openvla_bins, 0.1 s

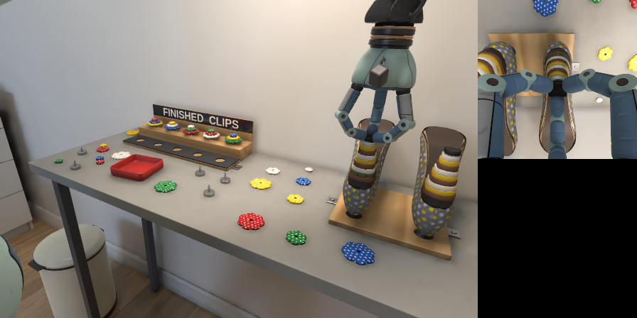R 226 -33 499, -2 92 39, -51 -35 79, 15, tips 0 -14 132, 13 8 132, -14 8 132. Base. Camera 1136, 2 -92 -40

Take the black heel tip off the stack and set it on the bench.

128 124 126 128 128 128 0 128 128 128 128 128 128 128 128 128 128 128 128
